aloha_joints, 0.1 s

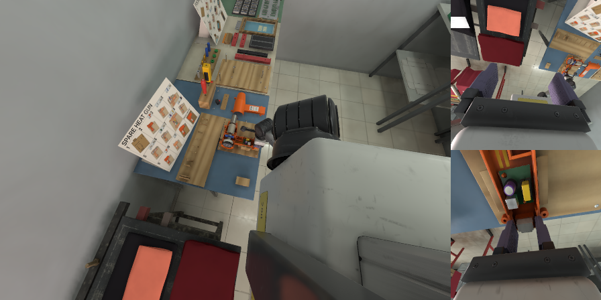R joints -36 -10 49 119 20 -88 135, 48 -438 916, 0 0 -100, -5 -100 0, 34. L joints 124 32 -94 101 121 -98 70, 454 118 1521, 0 0 -100, 0 -100 0, 94. Torso joints 588. Base. Head -80 69. Camera 170 -55 1712, 6 -36 -93, -98 -17 0
[2.162, 0.566, -1.641, 1.759, 2.109, -1.719, 1.216, 1.00, -0.622, -0.181, 0.864, 2.076, 0.352, -1.529, 2.354, 0.36, 0.588, 0.000, 0.000, 0.000, -1.396, 1.198]

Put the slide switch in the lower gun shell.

[2.162, 0.566, -1.641, 1.759, 2.109, -1.719, 1.216, 1.00, -0.625, -0.181, 0.868, 2.093, 0.355, -1.543, 2.357, 0.42, 0.588, 0.000, 0.000, 0.000, -1.394, 1.198]
